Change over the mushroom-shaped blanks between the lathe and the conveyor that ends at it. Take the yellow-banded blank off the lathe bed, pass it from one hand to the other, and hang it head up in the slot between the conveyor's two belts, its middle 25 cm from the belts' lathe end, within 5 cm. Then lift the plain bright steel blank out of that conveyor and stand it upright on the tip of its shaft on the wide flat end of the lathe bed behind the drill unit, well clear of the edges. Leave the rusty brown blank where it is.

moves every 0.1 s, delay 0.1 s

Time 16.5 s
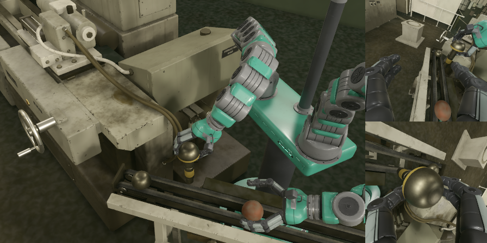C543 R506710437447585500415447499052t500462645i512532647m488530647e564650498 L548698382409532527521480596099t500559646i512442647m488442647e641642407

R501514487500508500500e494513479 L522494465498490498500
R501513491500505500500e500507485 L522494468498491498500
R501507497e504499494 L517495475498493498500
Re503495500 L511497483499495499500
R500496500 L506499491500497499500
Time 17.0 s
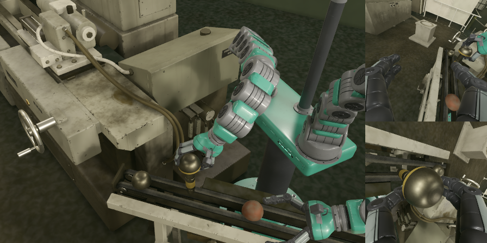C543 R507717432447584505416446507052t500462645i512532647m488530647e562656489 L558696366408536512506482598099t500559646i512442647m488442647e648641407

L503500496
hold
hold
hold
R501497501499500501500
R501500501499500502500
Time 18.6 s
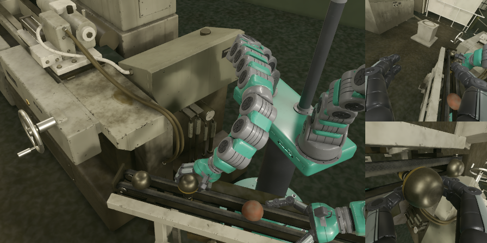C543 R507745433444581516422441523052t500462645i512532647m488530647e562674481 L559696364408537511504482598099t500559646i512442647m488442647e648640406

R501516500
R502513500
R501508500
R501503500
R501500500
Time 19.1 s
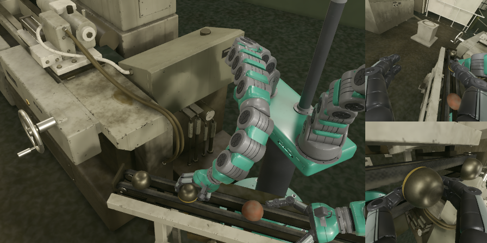C543 R507756433443581517423441525052t500463645i512532647m488530647e561680479 L559696364408537511504482598099t500559646i512442647m488442647e648640406

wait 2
Rt500516497i500487497m500488497
Rt500499500i500499500m500499500
Ri500501500m500501500
Rt500498500i500501500m500501500
Rt500499500i500501500m500502500
R501500500t500498500i500502500m500502500
Rt500492500i500510499m500512499
Rt500486500i500516499m500516499
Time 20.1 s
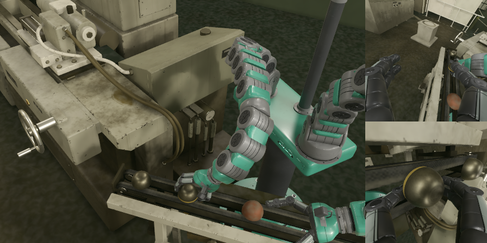C543 R507756433444581516423441525059t500459645i512536647m488534647e561680480 L559696364408537511504482598099t500559646i512442647m488442647e648640406

Rt500489500i500513499m500513499
Rt500496501i500506500m500507500
Rt500502500
Ri500499500
Rt500502500
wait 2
R502496500t500494500i500506500m500506500
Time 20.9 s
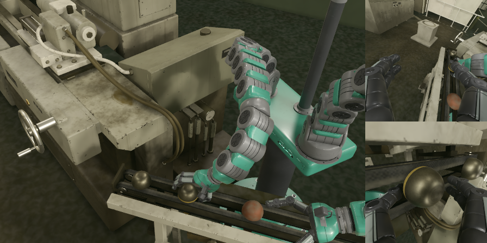C543 R507756433444581516423441525081t500451645i512548646m488548647e561680480 L559696364408537511504482598099t500559646i512442647m488442647e648640406

R505491499
R509482497
R512474496
R512463496e511479500
R507455498e511471500
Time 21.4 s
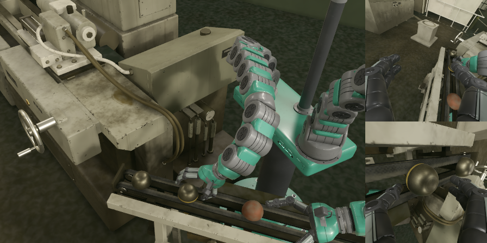C543 R511747432444581516423442525092t500445645i512554646m488554647e564676480 L559696364408537511505482598099t500559646i512442647m488442647e648640406

R493452502e502470503
R478458506e492471504
R463473510500500498500e480479505
R455488513500500497500
R451501515500500497500
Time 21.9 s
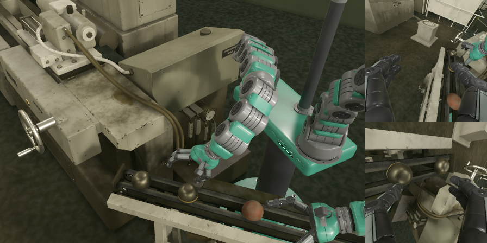C543 R501728435446582516422443525092t500445645i512554646m488554647e562661482 L559696364408537511505482598099t500559646i512442647m488442647e648640406

R454507514500500497500
R461509512
R469507509499500498500
R480505505499500499500
R487502503
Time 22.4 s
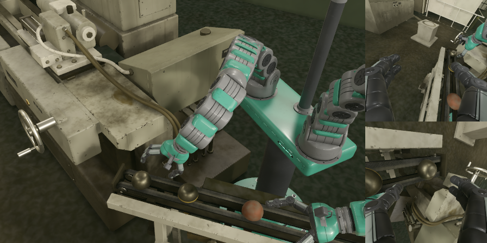C543 R481731441450585516419448526092t500445645i512554646m488554647e546662485 L559696364408537511504482598099t500559646i512442647m488442647e648640406

R494501501
R498500501
hold
hold
R498504500
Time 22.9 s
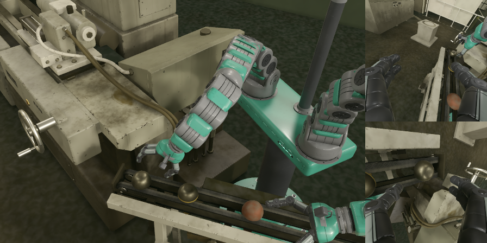C543 R479731441450585516419447526092t500445645i512554646m488554647e543663486 L559696364408537511505482598099t500559646i512442647m488442647e648640406

R496510501
R492519503
R488526505
R485530505
R483532505500500500500
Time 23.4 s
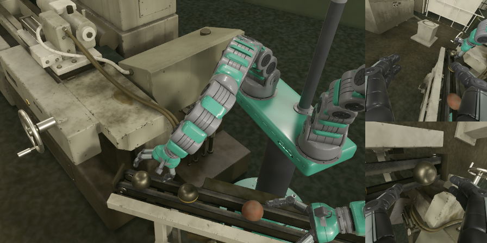C543 R475740443450585516419447526092t500445645i512554646m488554647e541666486 L559696364408537511504482598099t500559646i512442647m488442647e648640406

R483530506
R484527506
R487522504
R490518503
R494512502
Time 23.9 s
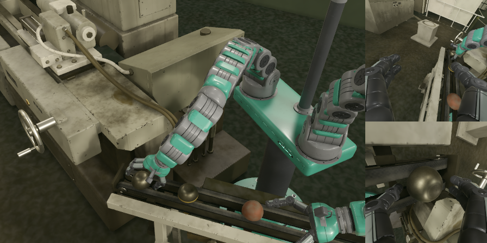C543 R467754445450585516419447526092t500445645i512554646m488554647e534675485 L559696364408537511504482598099t500559646i512442647m488442647e648640406

R496507502
hold
hold
hold
hold
Rt500507500i500497500m500497500
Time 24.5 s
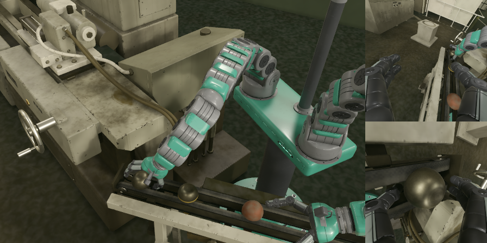C543 R465757446450585516419447526092t500445645i512554646m488554647e532677485 L559696364408537511504482598099t500559646i512442647m488442647e648640406

Rt500513500i500491500m500491500
Rt500515500i500488500m500488500
Rt500509500i500488500m500488500
Ri500488500m500488500
Rt500501500i500488500m500488500
Rt500503500i500488500m500488500
